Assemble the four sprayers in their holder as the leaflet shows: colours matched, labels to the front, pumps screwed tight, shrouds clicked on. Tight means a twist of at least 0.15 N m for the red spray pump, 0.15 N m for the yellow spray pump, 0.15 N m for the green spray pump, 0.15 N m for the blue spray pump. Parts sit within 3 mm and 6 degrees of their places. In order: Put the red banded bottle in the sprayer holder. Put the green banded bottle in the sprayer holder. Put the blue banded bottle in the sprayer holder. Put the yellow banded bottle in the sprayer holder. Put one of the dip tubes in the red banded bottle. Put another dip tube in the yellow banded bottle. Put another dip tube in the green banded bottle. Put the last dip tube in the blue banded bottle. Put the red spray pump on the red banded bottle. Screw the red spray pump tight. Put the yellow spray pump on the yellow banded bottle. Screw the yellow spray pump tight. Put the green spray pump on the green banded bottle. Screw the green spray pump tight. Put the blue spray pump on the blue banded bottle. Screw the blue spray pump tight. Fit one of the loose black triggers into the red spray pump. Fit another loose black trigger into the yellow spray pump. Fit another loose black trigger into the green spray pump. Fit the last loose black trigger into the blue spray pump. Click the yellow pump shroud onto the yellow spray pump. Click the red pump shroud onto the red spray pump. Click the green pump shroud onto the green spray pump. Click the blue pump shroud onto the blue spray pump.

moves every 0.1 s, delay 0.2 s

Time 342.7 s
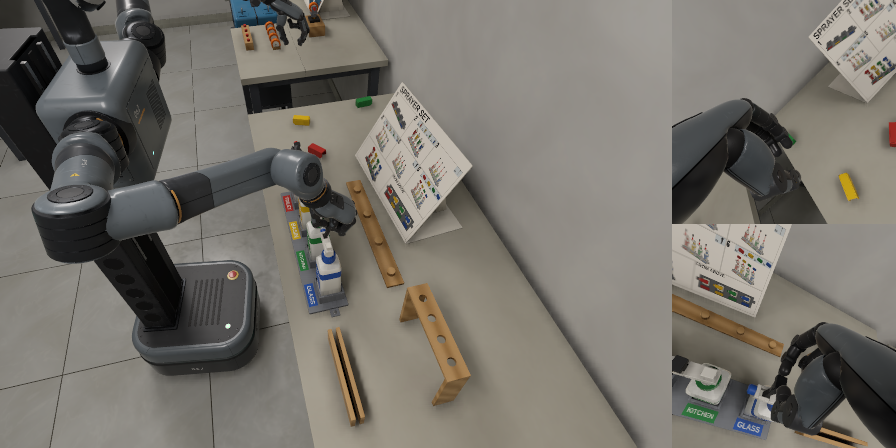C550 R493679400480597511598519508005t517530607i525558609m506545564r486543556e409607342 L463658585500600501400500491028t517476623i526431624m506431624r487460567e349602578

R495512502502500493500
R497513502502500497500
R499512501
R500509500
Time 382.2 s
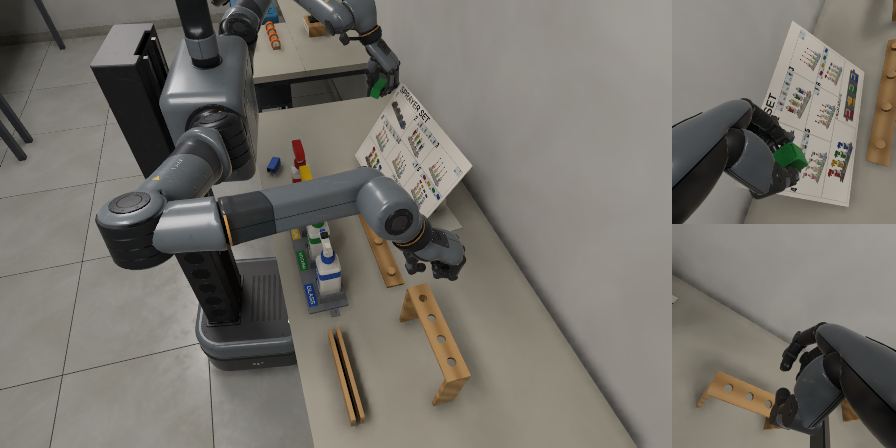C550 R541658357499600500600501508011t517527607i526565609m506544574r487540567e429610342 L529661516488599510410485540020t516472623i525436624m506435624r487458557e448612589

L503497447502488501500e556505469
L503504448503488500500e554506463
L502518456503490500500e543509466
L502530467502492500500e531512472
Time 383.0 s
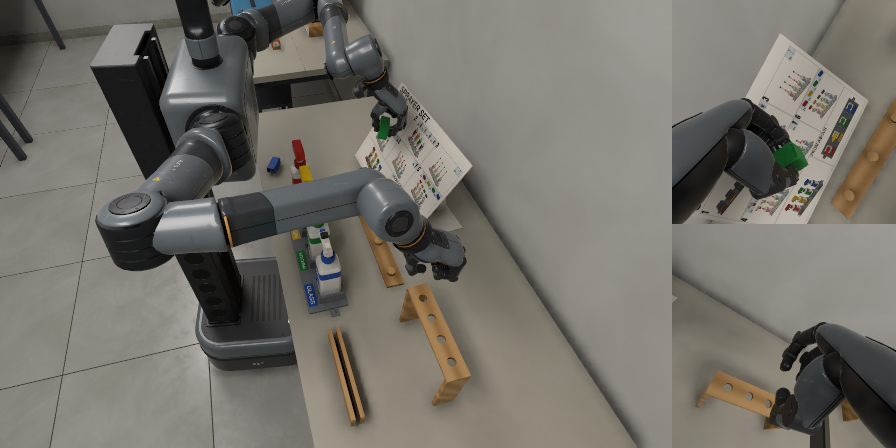C550 R541659357499600500600501508011t517527607i526565609m506544574r487540567e429610342 L531671480483598512402481512020t516472623i525436624m506435624r487458557e487620566

L500500500500499500500
hold
Lt505473490r500499500
B499500500
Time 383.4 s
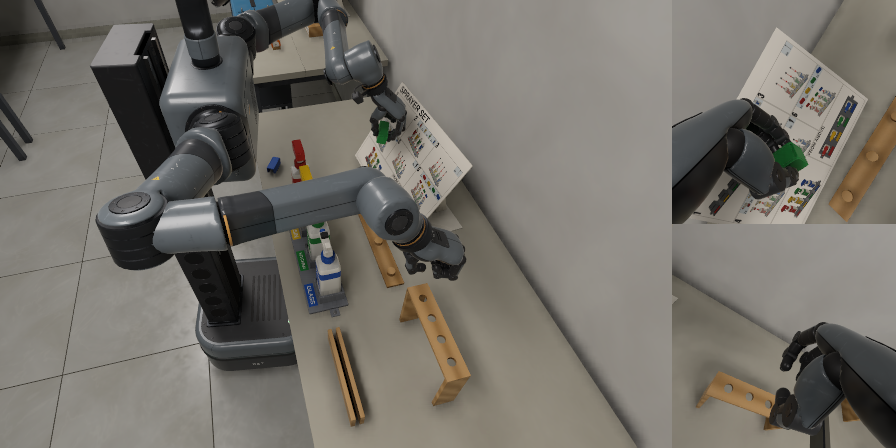C550 R541658357499600500600501508011t517527607i526565609m506544574r487540567e429610342 L531673481483598511402481511020t516472623i525436624m506435624r487458557e487622566

B492500500
B479500500
B465500500
B453500500
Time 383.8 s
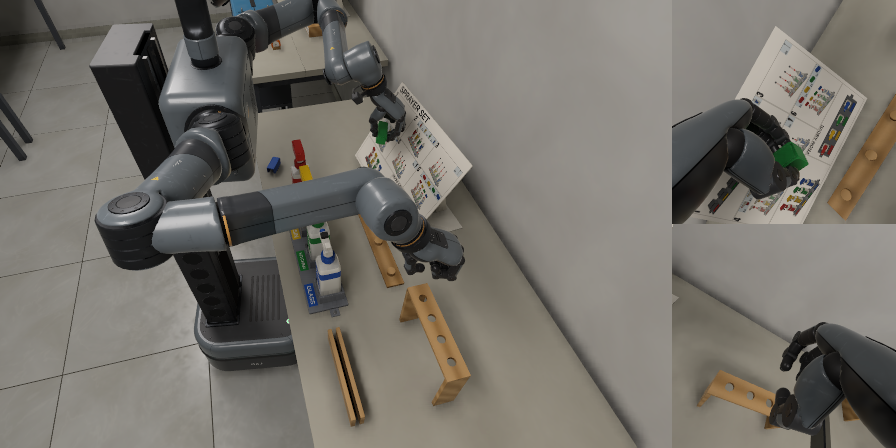C550 R540659357498600500600502508011t517527607i526565609m506544574r487540567e428610342 L529674481482598511402481511020t517472623i525436624m506436624r486457557e486622566

B445500500
B443500500
B446500500
B452500500
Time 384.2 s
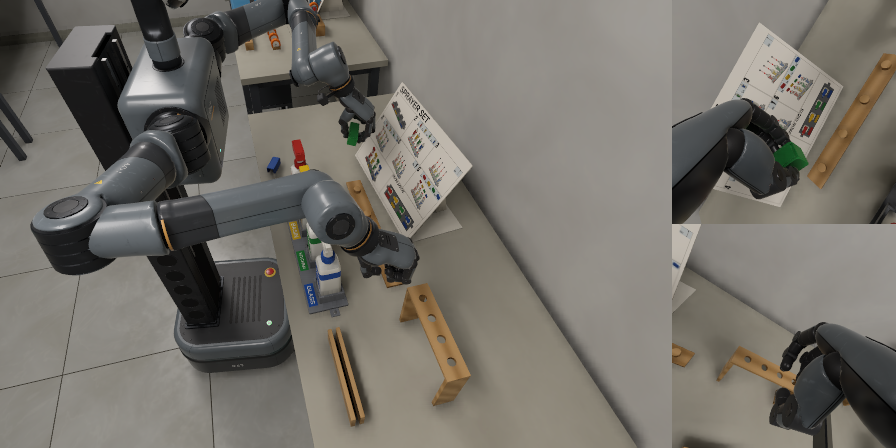C550 R517658355499600500600501508011t517527607i526565609m506544574r487540567e409610340 L507673478483598511402481511020t517472623i525436624m506436624r486457557e466622564

B462500500
B475500501
B489500501
hold
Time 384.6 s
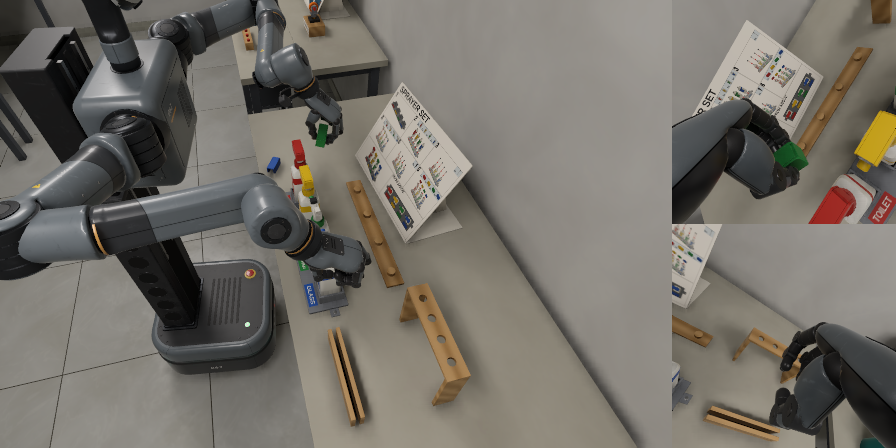C550 R497658353499600500600501508011t517527607i526565609m506544574r487540567e387610338 L487673477483598511402482511020t517472623i525436624m506436624r486457557e445622562

hold
hold
hold
hold
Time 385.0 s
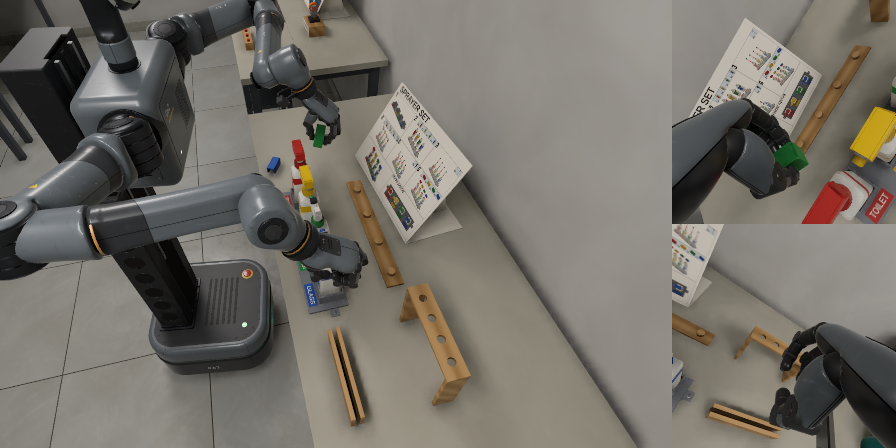C550 R498659354498600500600501508011t517527607i526565609m506544574r487540567e385610338 L487674477482598511402481511020t517472623i525436624m506436624r486457557e442622562

L499495493500498500500t503473490
L502491484501496500500
L503492471502494500500
L502496460503491501500
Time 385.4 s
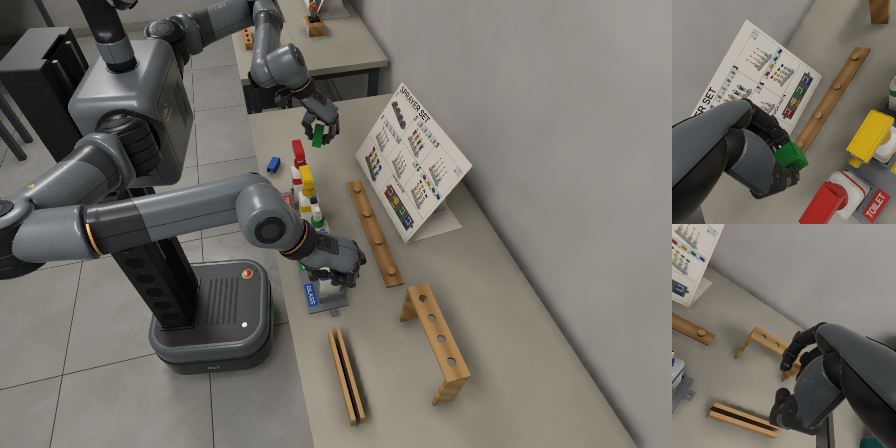C550 R497658354499600500600501508011t517527607i526565609m506544574r487540567e385610338 L486672475482598511402481509020t517472623i525436624m506436624r486457557e443622561

L500499454503489501500
L500500452503489500500e522496443
L501501452504490500500e517495441
L502501452504490500500e511493441
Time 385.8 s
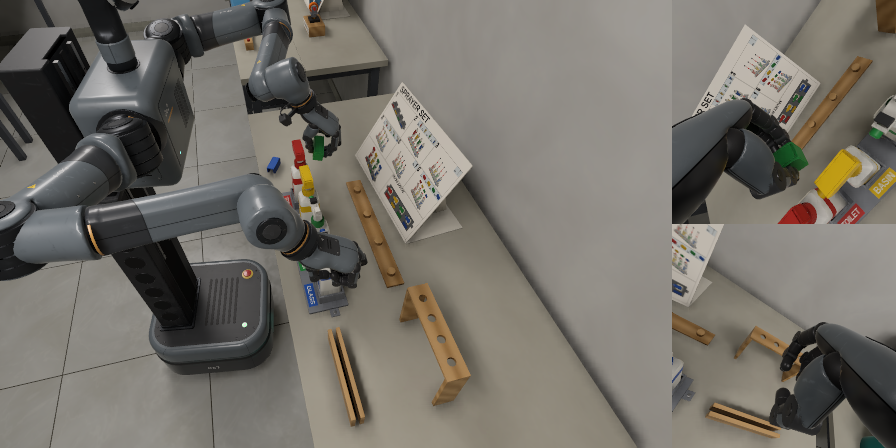C550 R497659353499600500600501508011t517527607i526565609m506544574r487540567e385610338 L487670457479597512402480494020t517472623i525436624m506436624r486457557e454621543

L501502452503489500500e504484441
L501503452503489499500e499488440
L501505454503490499500e494491440
L500509459503491500500e487485445
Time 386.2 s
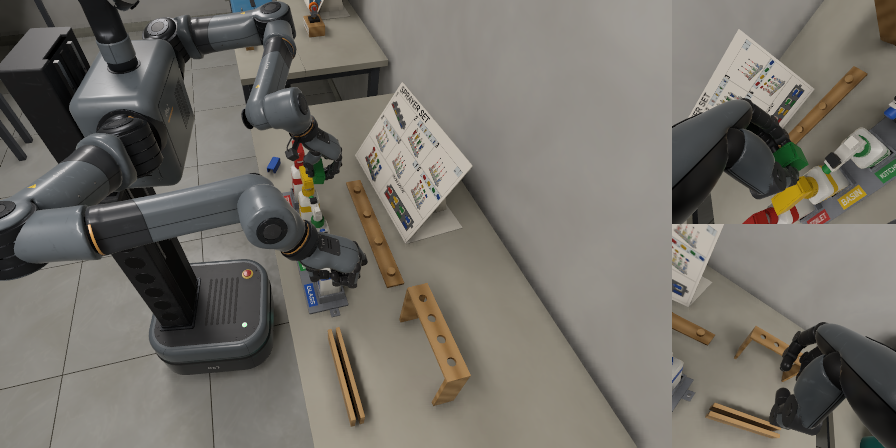C550 R497659354499600500600501508011t517527607i526565609m506544574r487540567e385610338 L488671435476596515405480476020t517472623i525436624m506436624r486457557e459616517

L500513474501494499500e489489462
L501515489500497499500e494497483
L501510498e499502495
Le501503499
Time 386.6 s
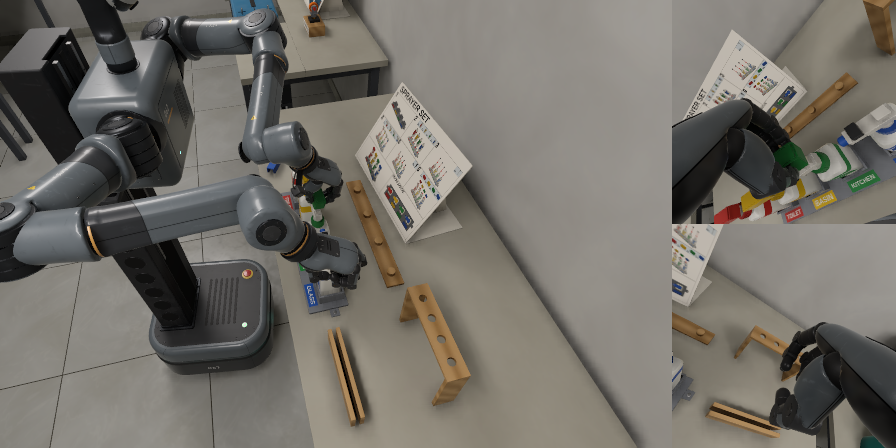C550 R497659353499600500600501508011t517527607i526565609m506544574r487540567e385610338 L487676420475595516408482465020t517472623i525436624m506436624r486457557e455612494

hold
hold
hold
L500500500
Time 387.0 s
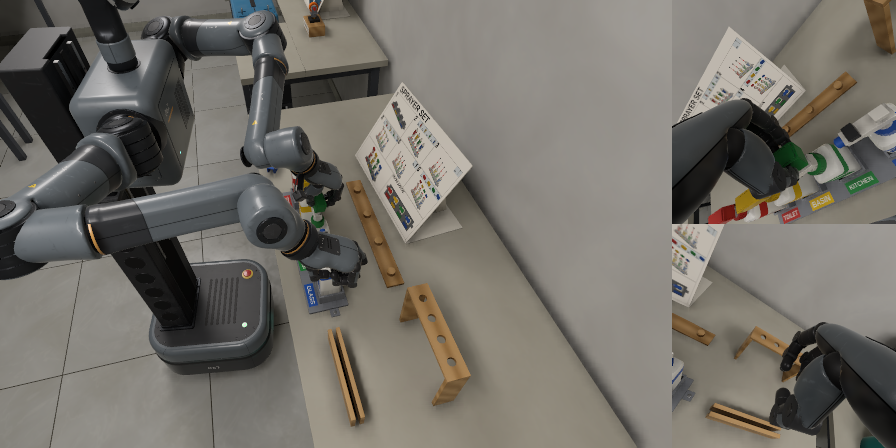C550 R497659354499600500600501508011t517527607i526565609m506544574r487540567e385610338 L488678420475595516408481464020t517472623i525436624m506436624r486457557e455612492

L500502501499501499500
L501505501
L501506501500501499500
L500506500500501500500
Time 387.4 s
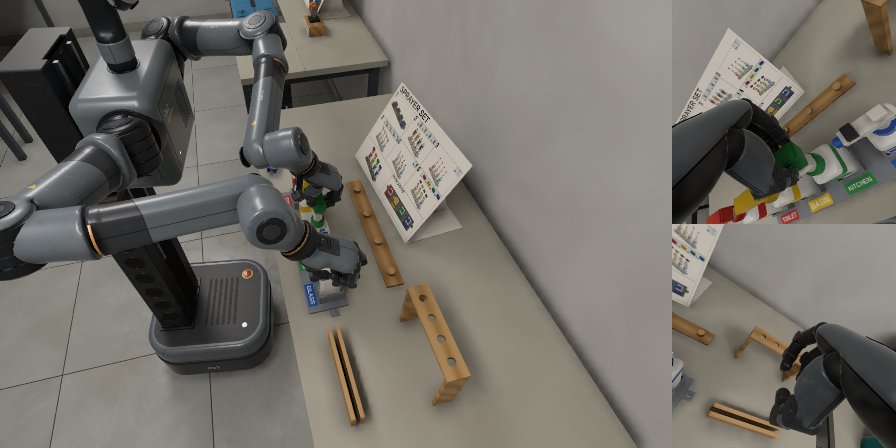C550 R497659354499600500600501508011t517527607i526565609m506544574r487540567e385610338 L488679420476596515408482465020t517472623i525436624m506436624r486457557e455612493

L500506500
L500505500
L499504500
L498503500
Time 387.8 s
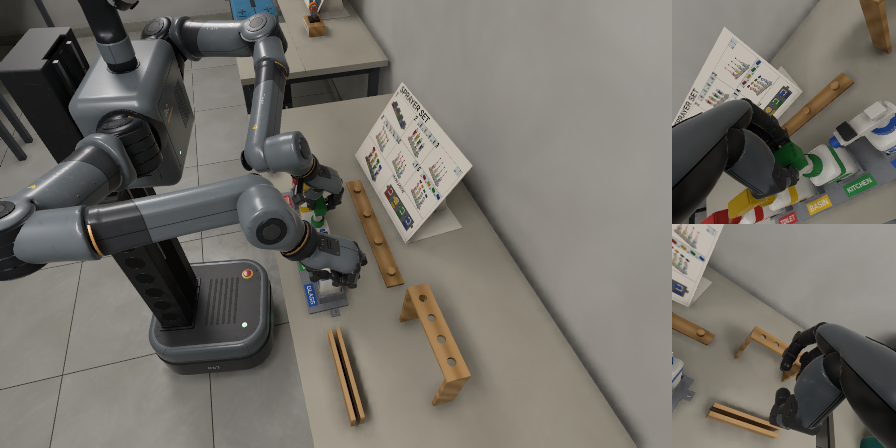C550 R497659354499600500600501508011t517527607i526565609m506544574r487540567e385610338 L488681420476596515408482466020t517472623i525436624m506436624r486457557e455614493

L497502500
L497502499500500499500
L497502500500501496500
L497502500499502493500
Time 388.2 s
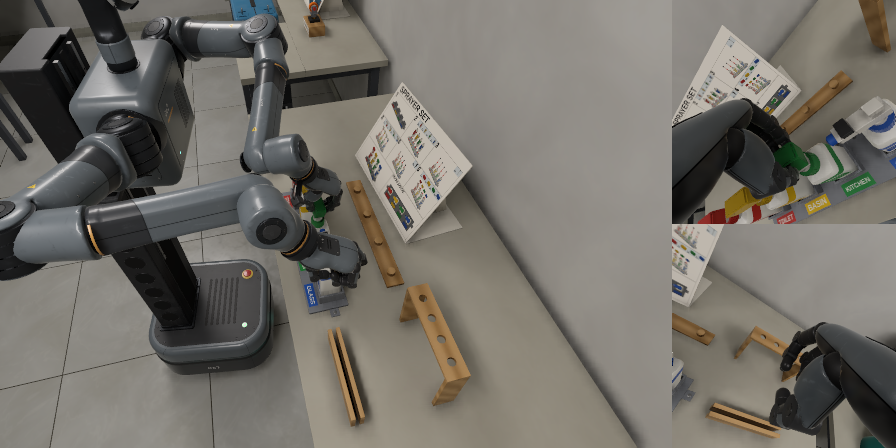C550 R497659354499600500600501508011t517527607i526565609m506544574r487540567e385610338 L487682420476596515408482466020t517472623i525436624m506436624r486457557e455614493

L498503501498503490500
L498504503496503487500e501492508
L497505504494502488500
L497505504491501492500
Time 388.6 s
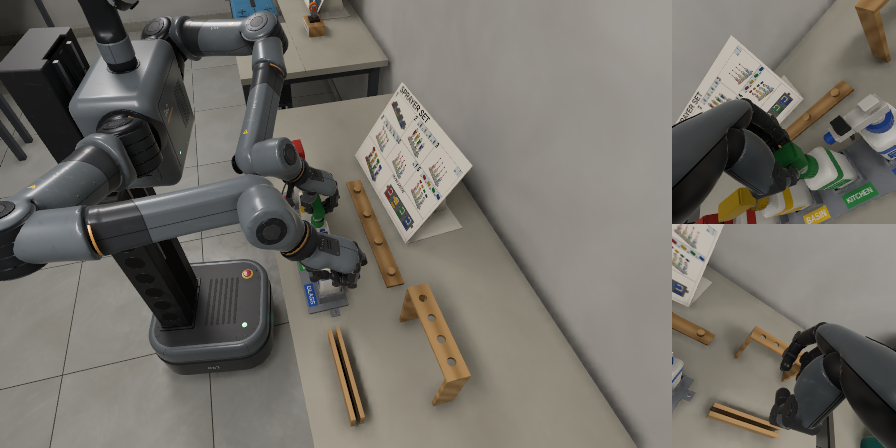C550 R497659354499600500600501508011t517527607i526565609m506544574r487540567e385610338 L487684420489598514405493470020t517472623i525436624m506436624r486457557e455613494

L498505504491500495500
L499505503494500497500
L499505501497500499500
L499505501
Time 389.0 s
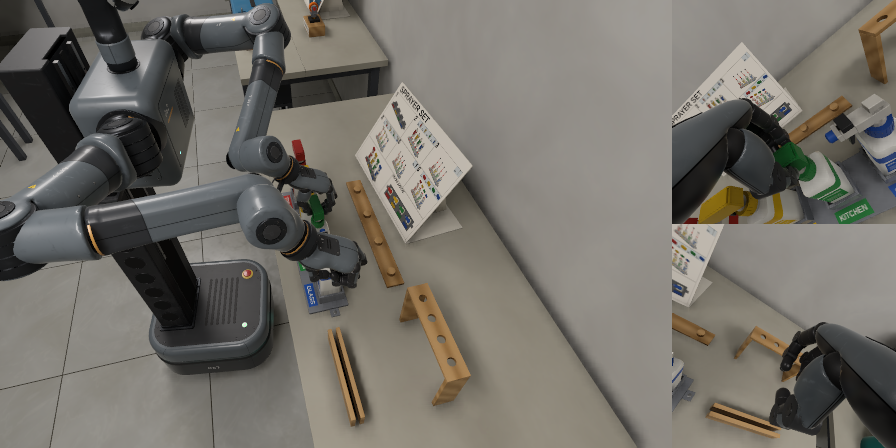C550 R497658354499600500600501508011t517527607i526565609m506544574r487540567e385610338 L486686421501600502404502471020t517472623i525436624m506436624r486457557e457612500

hold
L501505501500500501500
L501503501
L500501501
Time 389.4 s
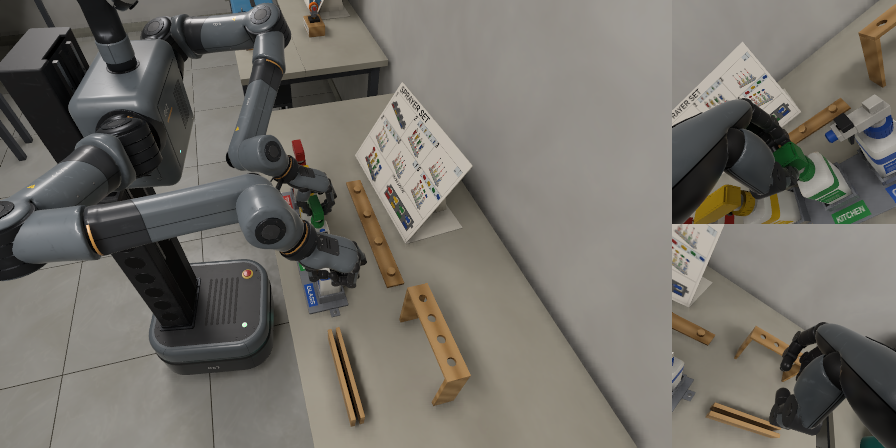C550 R497658354499600500600501508011t517527607i526565609m506544574r487540567e385610338 L486686421502600500404502471020t517472623i525436624m506436624r486457557e457612502

L500499500
L500497500
L500496500
hold
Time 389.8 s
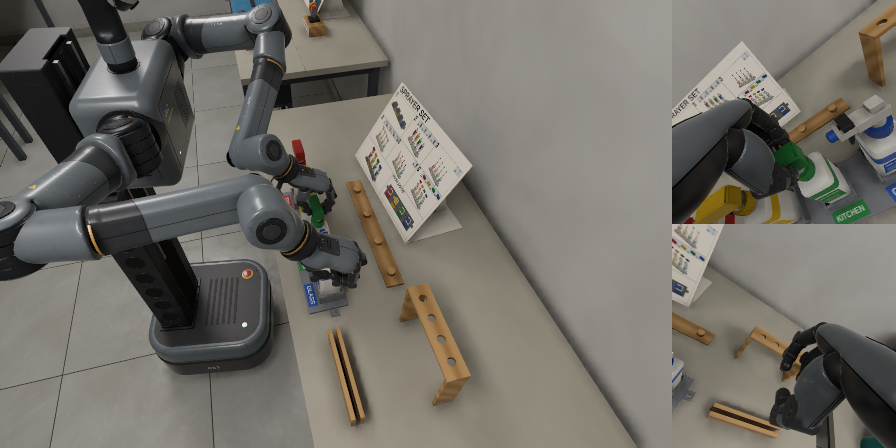C550 R497659354499600500600501508011t517527607i526565609m506544574r487540567e385610338 L486686421501600500404501471020t517472623i525436624m506436624r486457557e457612502

hold
hold
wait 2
L500501501500502500500
L500502502500503500500
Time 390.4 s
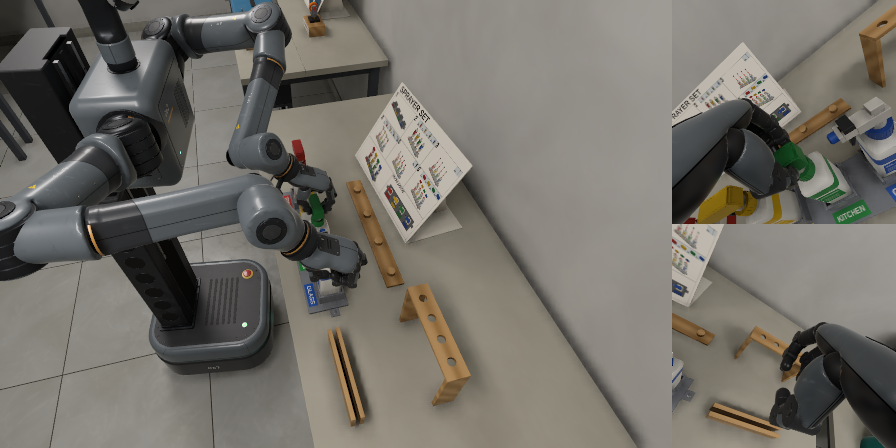C550 R497659354499600500600501508011t517527607i526565609m506544574r487540567e385610338 L486685421501600500404501471020t517472623i525436624m506436624r486457557e457612502

L500502501500502500500
L500502500
hold
hold
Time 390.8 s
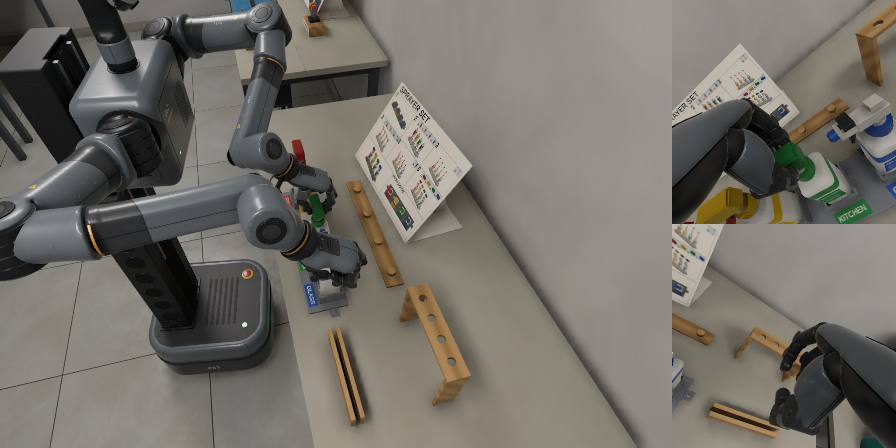C550 R497659354499600500600501508011t517527607i526565609m506544574r487540567e385610338 L486686422501600500403501474020t517472623i525436624m506436624r486457557e457612503

Lt502480494i499512497m500510497
Lt500493498i500504499m500504499
Lt500501500i500499500m500499500
Lt500501500i500499500
Lt500501500i500498500m500498500
Lt500501500i500498500m500498500
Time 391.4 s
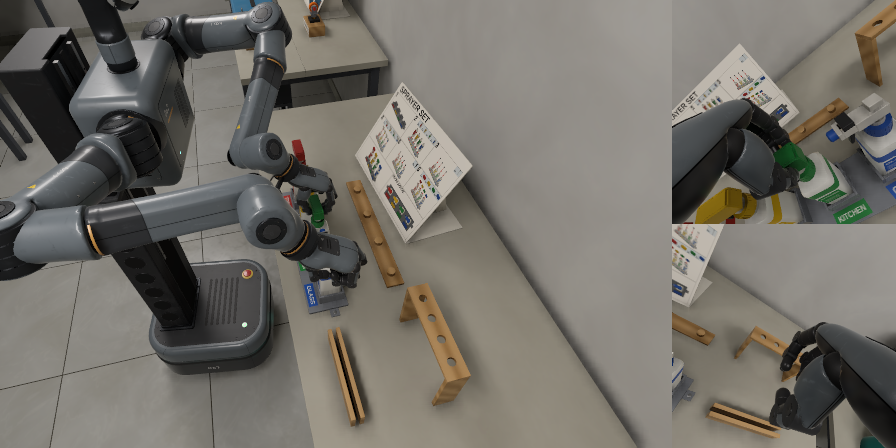C550 R497659354499600500600501508011t517527607i526565609m506544574r487540567e385610338 L486686422501600500403501474022t516473623i525435624m506435624r486457557e457612503

Lt500505500i501494500m500494500r500501501
Lt500512500i501489500m500489500r500501505
Li501489500m500488500
Li501492500r500501505
Lr500501505
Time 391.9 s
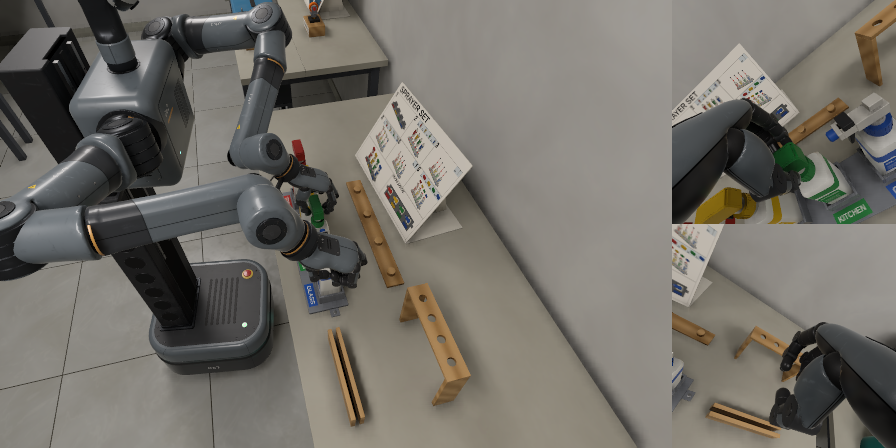C550 R497659354499600500600501508011t517527607i526565609m506544574r487540567e385610338 L486686422501600500403501474034t516479623i526428625m506428624r487458558e457612503

hold
Lr500501504
hold
hold
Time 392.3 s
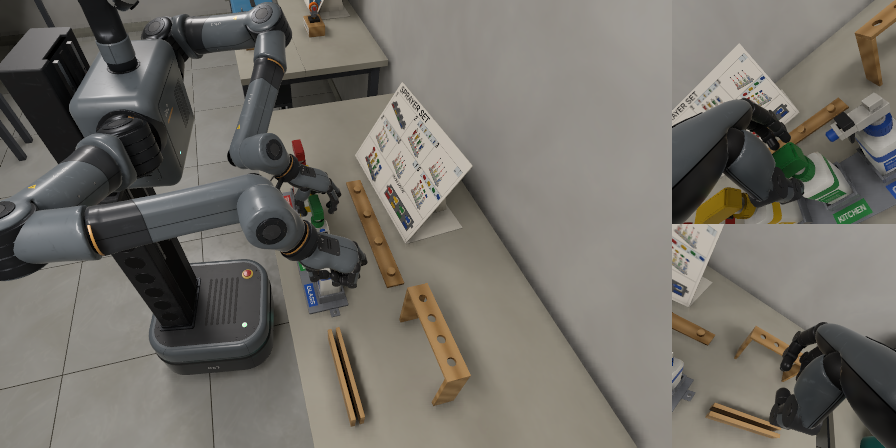C550 R497659354499600500600501508011t517527607i526565609m506544574r487540567e385610338 L486686422501600500403501474050t516486623i527421625m506420624r487459565e457612503

hold
L500499500
L500498500
L500496501
L499488501500501500500
L499478502500502500500e498487507
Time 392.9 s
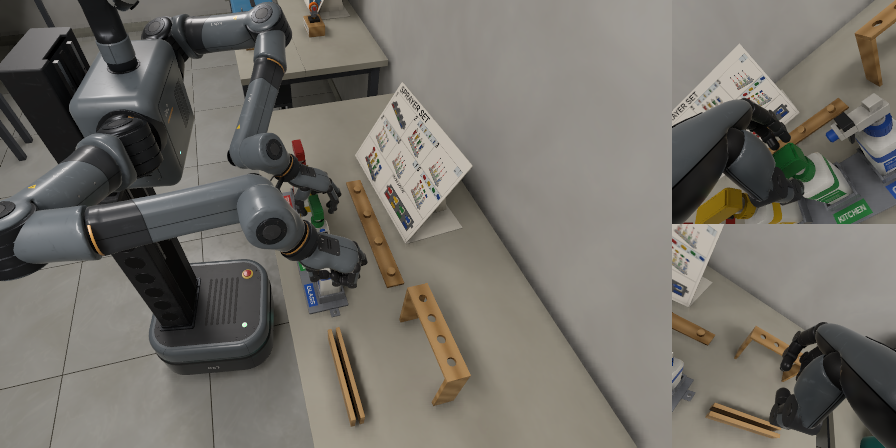C550 R497659354499600500600501508011t517527607i526565609m506544574r487540567e385610338 L486686422501600500403501474050t516487623i527420625m506420624r487460567e457612503

L499471511500511500500e498481523
L498471522500521500500e498481543
L498480531500527501500e496487555
L498491535501530501500
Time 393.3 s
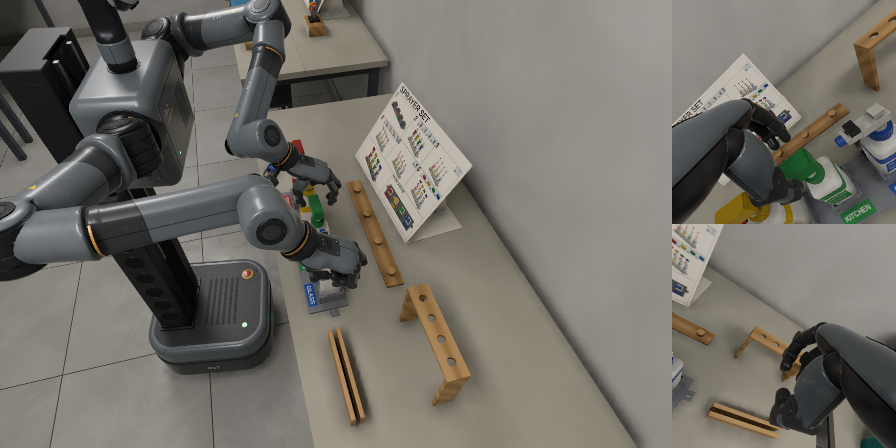C550 R497659353499600500600501508011t517527607i526565609m506544574r487540567e385610338 L486677423501600500402501482050t516487623i527420625m506420624r487460567e457607508

L497498535501531500500
L497501533500531501500
L497502533500531501500e479503554
L497502534500531500500e475500549
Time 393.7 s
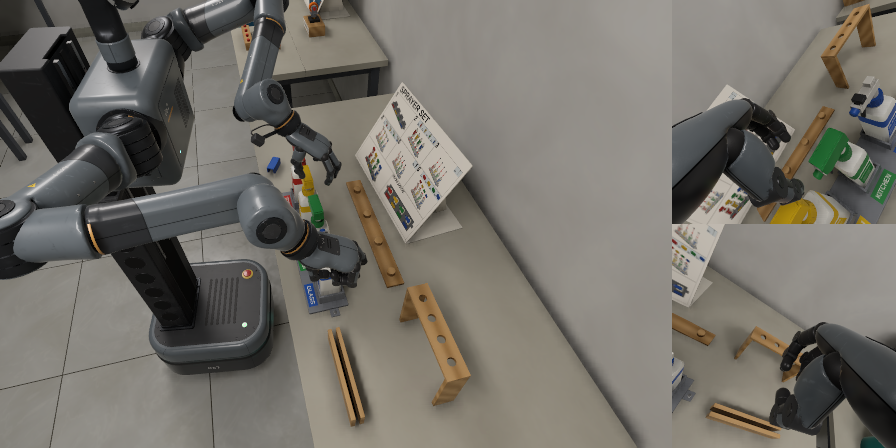C550 R497659354499600500600501508011t517527607i526565609m506544574r487540567e385610338 L485672438502600501403501526050t516487623i527420625m506420624r487460567e453604534

L497502534500531501500
L496502533501531501500
L495502533501531501500
L495502532501531501500
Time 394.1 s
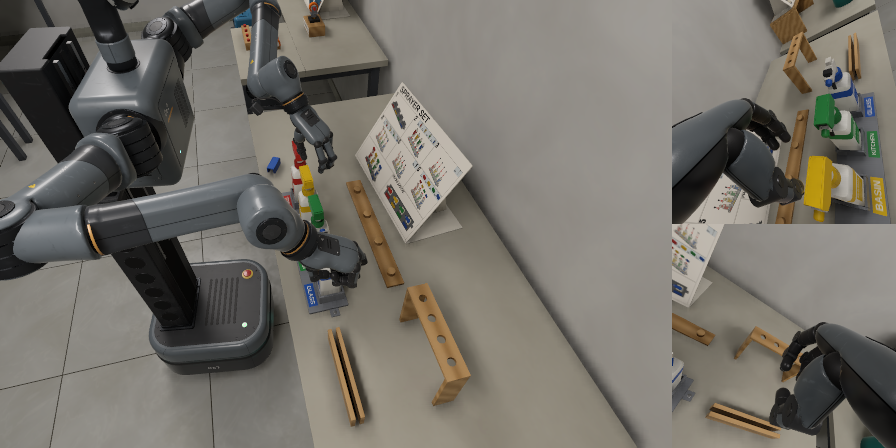C550 R497658354499600500600501508011t517527607i526565609m506544574r487540567e385610338 L483672453502600500427501568050t516487623i527420625m506420624r487460567e443604556

L494501531500531501500
L492501531500532501500
L490502530501532501500
L488502529501532501500
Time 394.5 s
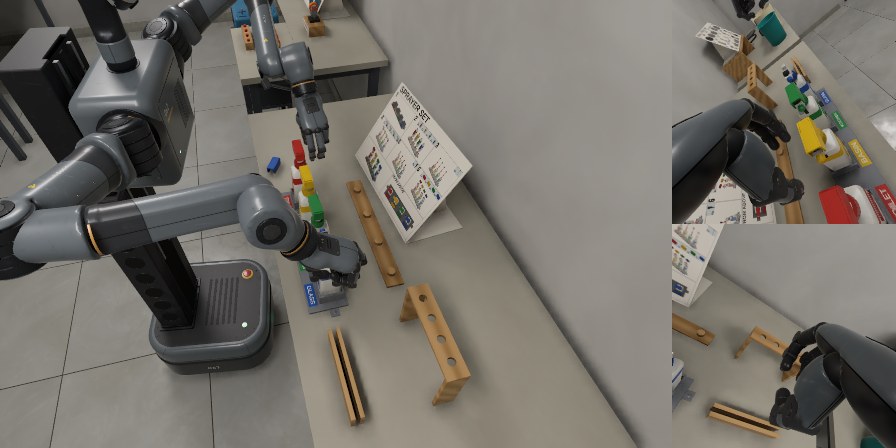C550 R497659354499600500600501508011t517527607i526565609m506544574r487540567e385610338 L481673467502600501466500594050t516487623i527420625m506420624r487460567e432603567

L486501529501532502500
L486501528501532502500
L484501527501532502500e498505503
L483502527501532502500
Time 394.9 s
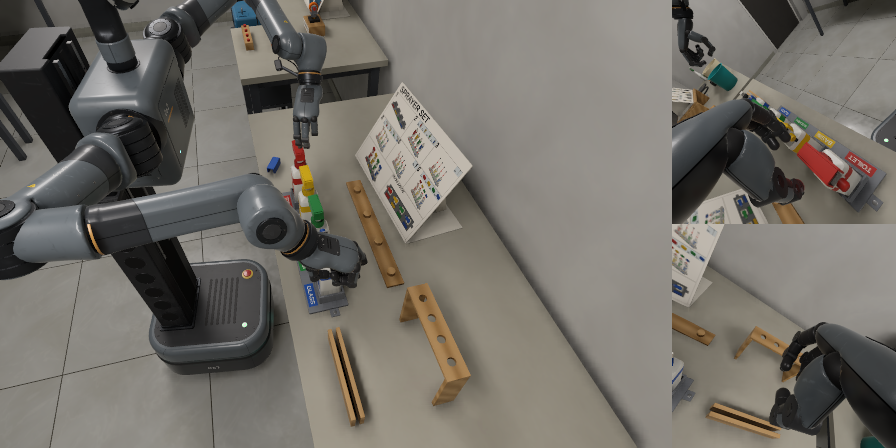C550 R497659354499600500600501508011t517527607i526565609m506544574r487540567e385610338 L476674481503600500514499599050t516487623i527420625m506420624r487460567e427609573

L482501527501532501500
L481501527501532501500
L479502526501532501500
L478503525502532502500e499500501
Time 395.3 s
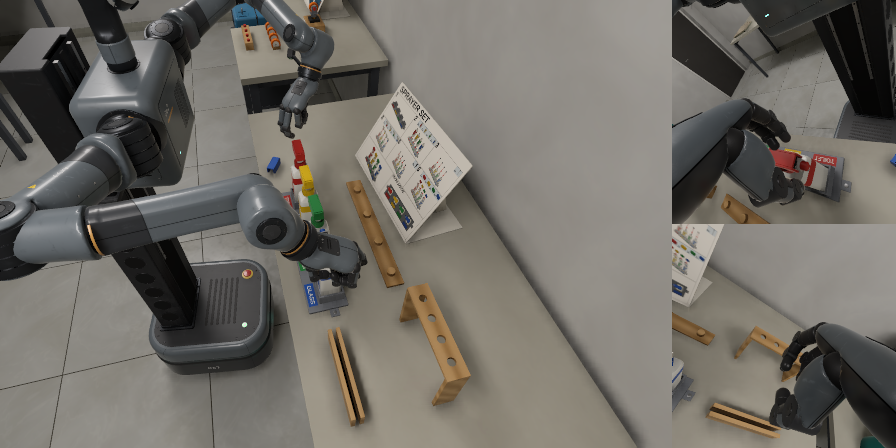C550 R497659354499600500600501508011t517527607i526565609m506544574r487540567e385610338 L469675493503600499559499581050t516487623i527420625m506420624r487460567e426612575

L478505525502532502500e499500501
L478510525501532501500e497501502
L478518525501532501500
L478525525502531501500
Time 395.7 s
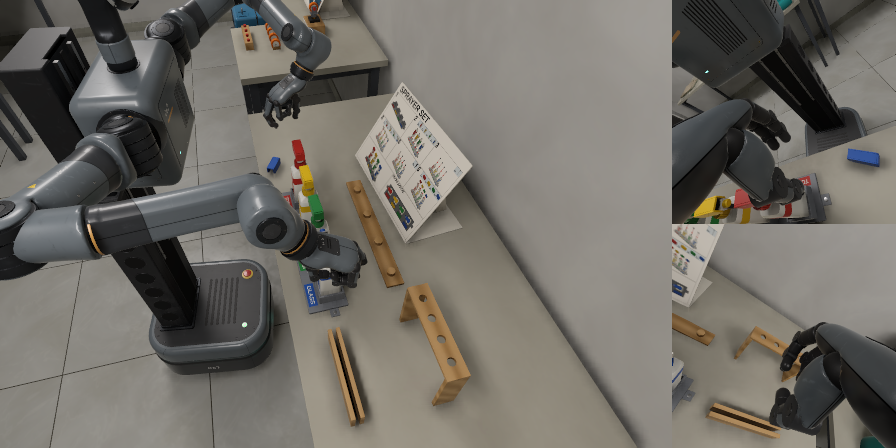C550 R497658354499600500600501508011t517527607i526565609m506544574r487540567e385610338 L459677504503600499590498544050t516487623i527420625m506420624r487460567e424612576

L480534523502529501500
L482543520501525501500
L487548515501519500500
L491550511501514500500e507520499
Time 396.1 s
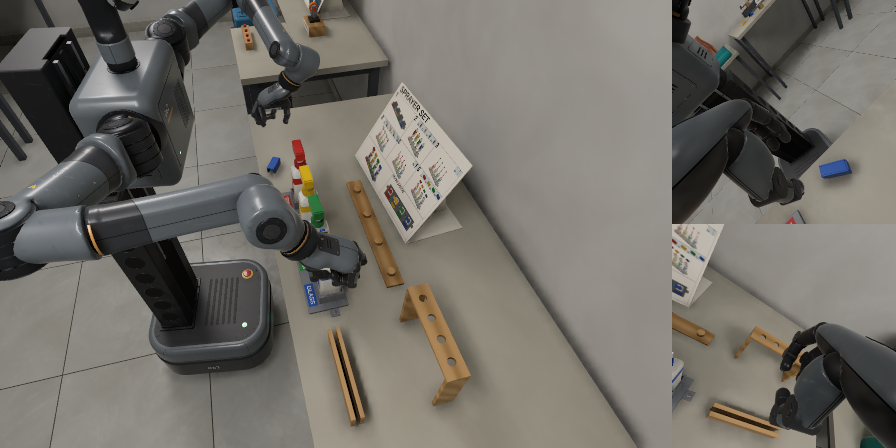C550 R497658354499600500600501508011t517527607i526565609m506544574r487540567e385610338 L450688515502600498600498499050t516487623i527420625m506420624r487460567e423616578

L494550507501509500500e510521496
L496549504501505500500
L498540502
L499528500
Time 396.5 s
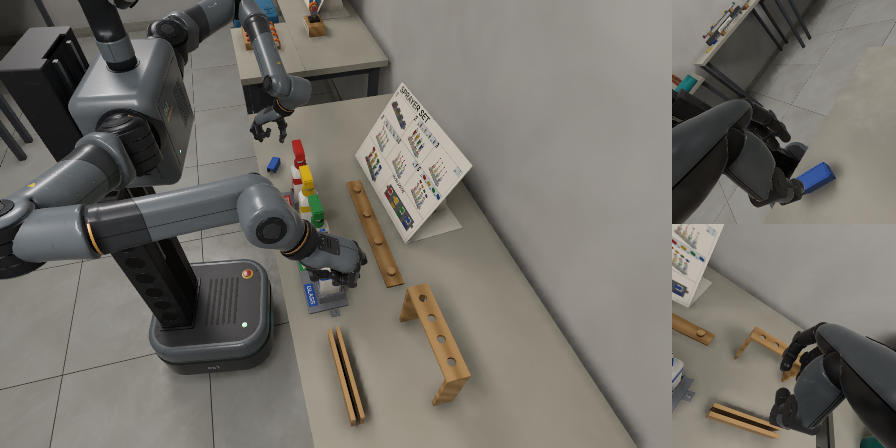C550 R497658354499600500600501508011t517527607i526565609m506544574r487540567e385609338 L446710520501600499597499477050t516487623i527420625m506420624r487460567e425625578

L499515500500500499500
hold
hold
hold
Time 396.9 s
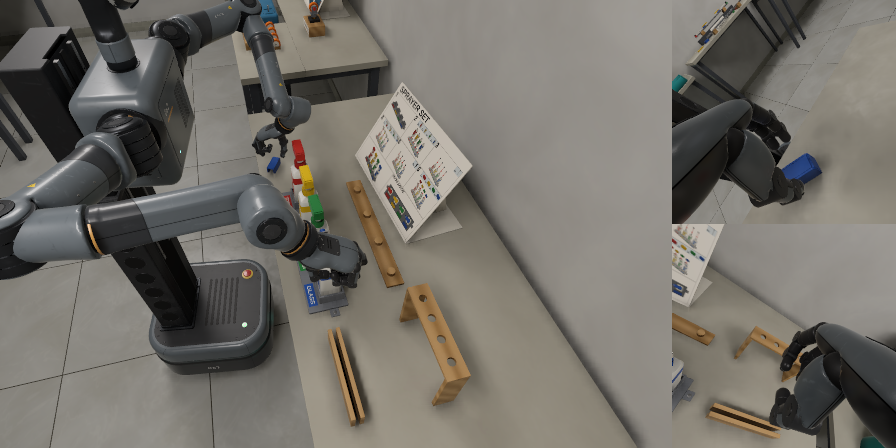C550 R497659354499600500600501508011t517527607i526565609m506544574r487540567e385610338 L445723520501600499597499475050t516487623i527420625m506420624r487460567e427633576

hold
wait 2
L501499500
hold
hold
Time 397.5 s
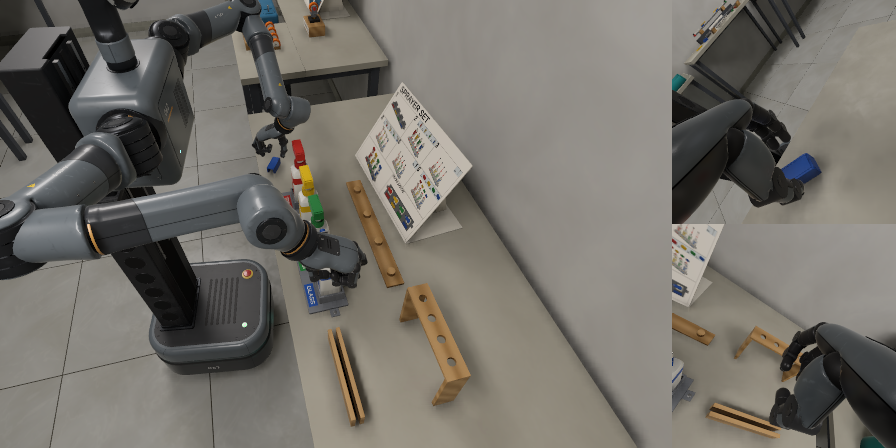C550 R497659354499600500600501508011t517527607i526565609m506544574r487540567e385610338 L445723521501600499597498475050t516487623i527420625m506420624r487460567e427633576

hold
L499505500t501495500i500505500m500505500
L499511500
L499517500t500495500i500505500
L500520500t500496500i500505500m500505500
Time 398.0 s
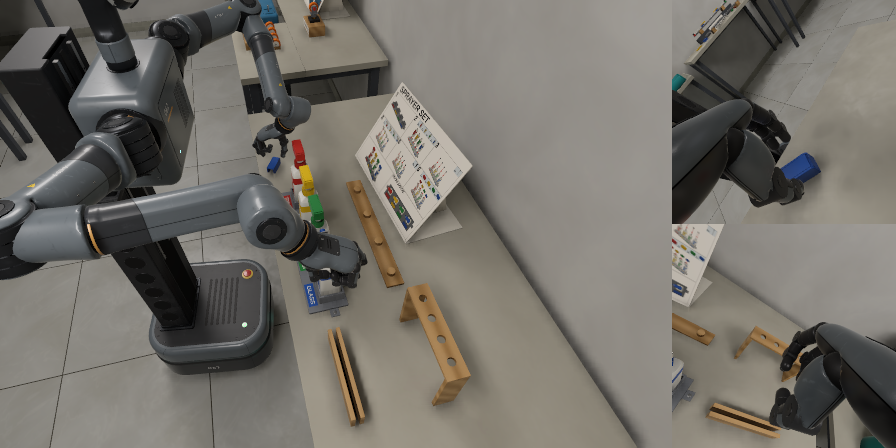C550 R497659354499600500600501508011t517527607i526565609m506544574r487540567e385610338 L445724520501600499597498475049t516486623i526421625m506421624r487460567e427633576

L500517500t500496500i500505500
L500512500i500505500m500504500
L499507500t500497500i500505500m500504500
Lt500497500i500505500m500504500
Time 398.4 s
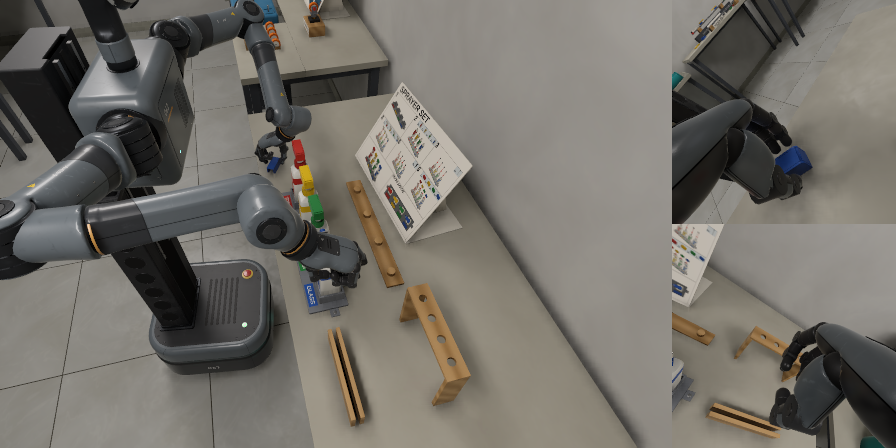C550 R497659354499600500600501508011t517527607i526565609m506544574r487540567e385610338 L445732520501600499597499475036t517480623i526428625m506427624r487460567e429638575

Lt500497500i500505500m500504500
Lt500497500i500505500m500504500
Lt500496500i500505500m500504500
Li500505500m500504500
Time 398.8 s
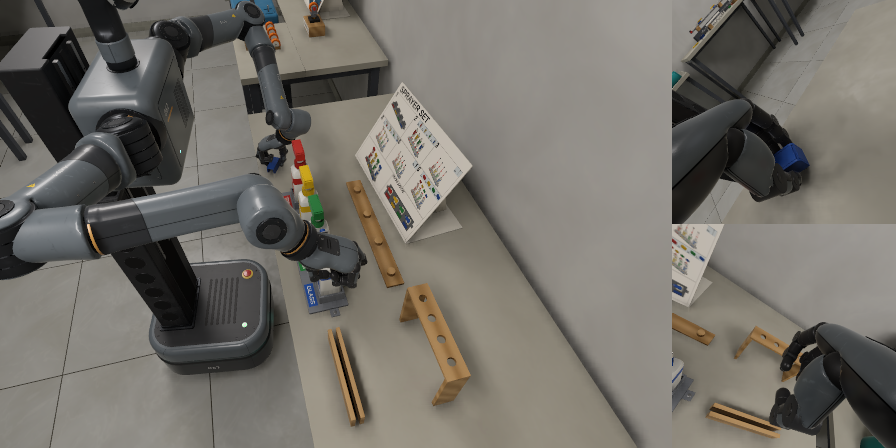C550 R497659354499600500600501508011t517527607i526565609m506544574r487540567e385610338 L445734520501600499597498475028t517477623i525434625m506432624r487460567e429639574

Lt500501500i500500499m500504500
Lt500499500i500502499m500499500
L500498500t501488497i499506498m500504498r500500499
L501489500t502476493i499512497m500508496r500500497
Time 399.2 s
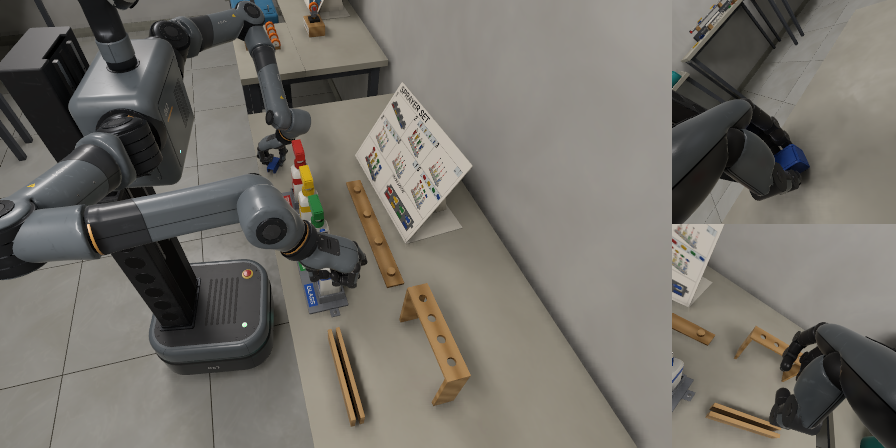C550 R497659354499600500600501508011t517527607i526565609m506544574r487540567e385610338 L445733520501600499597498475024t517477624i525437625m506436625r487460567e429639574

L501477500t503469489i499516495m500513494
L502464500500498500500t503471490r500500497e496476505
Re500502500 L505454499500495501500i499516494m500514494r500500497e494472506
L510450498500489501500t504472490r500500497e492475505
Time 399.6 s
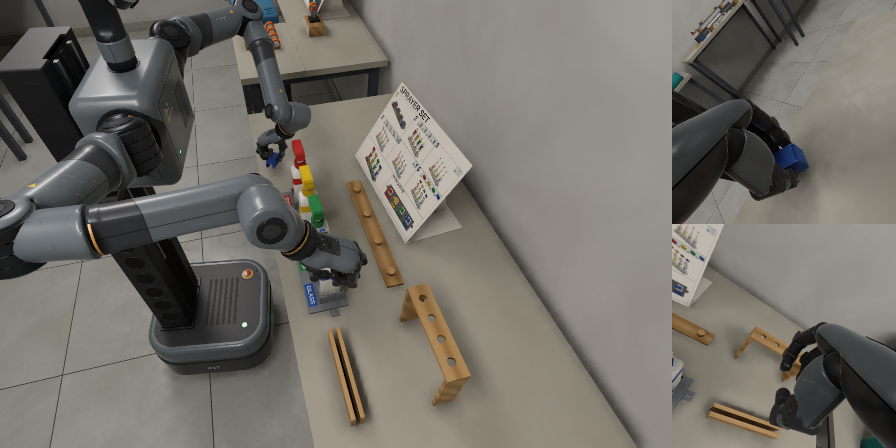C550 R497659354499600500600501508011t517527607i526565609m506544574r487540567e385610338 L445726520501600499597498475020t516473623i525437625m506436624r487460564e428636575

L516451497499484502500r500500497e492478504
L523458496499477503500e495482502
L529467495499471503500t505472490m500513495r500500497e500489499
L532478494499469503500e501494499
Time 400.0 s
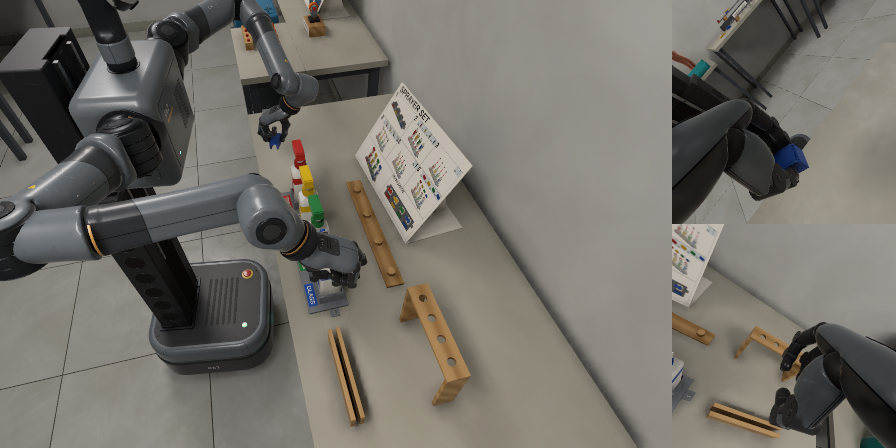C550 R497659354499600500600501508011t517527607i526565609m506544574r487540567e385610338 L451705519500600498600499495020t516473623i525438625m506437624r487460561e424624578

L531487493499469503500e504497497
L528490491499469503500r500499498
L525490489499468503500
L522491487500468504500
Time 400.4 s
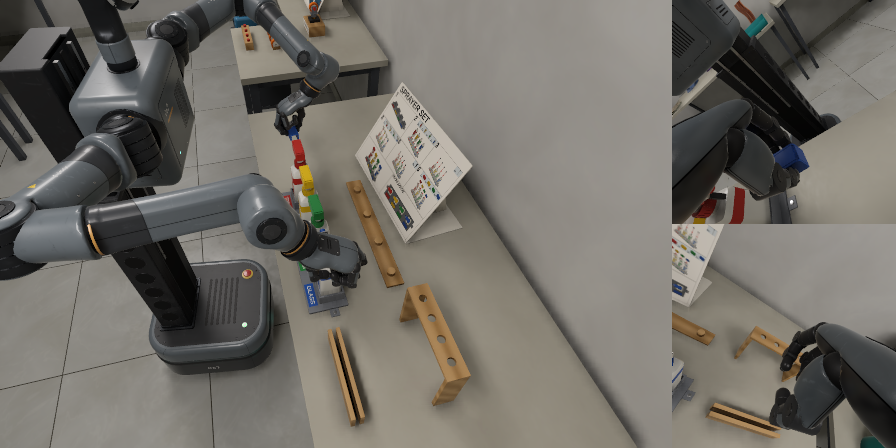C550 R497659354499600500600501508011t517527607i526565609m506544574r487540567e385610338 L464696516497600496591504541020t517473623i525438625m506437624r487460558e425621577

L520492485500469504500r500498499
L519491483500469503500e497494501
L518491483501469503500
L517491482501469504500
